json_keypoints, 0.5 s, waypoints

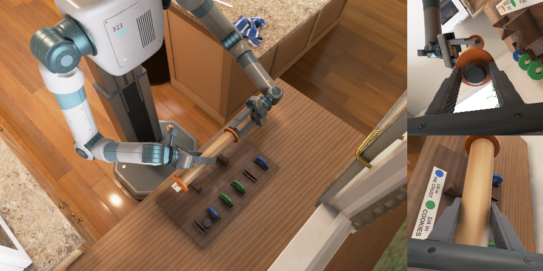R 491 -29 155, 35 67 -65, 88 0 47, 49. L 489 132 158, 0 -100 1, 48 0 -87, 51. Base. Camera 839 -405 1248, -34 35 -87, 72 70 -1
{"right": {"points": [449.1, -110.1, 233.1, 460.3, -29.4, 138.4, 521.1, -29.1, 171.0]}, "left": {"points": [488.5, 251.7, 157.7, 506.1, 131.6, 127.6, 471.9, 131.9, 189.3]}, "base": [0.0, 0.0, 0.000]}

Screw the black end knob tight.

{"right": {"points": [448.6, -110.9, 234.0, 464.4, -29.9, 142.0, 516.4, -29.7, 170.1]}, "left": {"points": [488.2, 251.8, 157.5, 500.2, 131.6, 136.0, 477.4, 131.9, 181.1]}, "base": [0.0, 0.1, 0.000]}
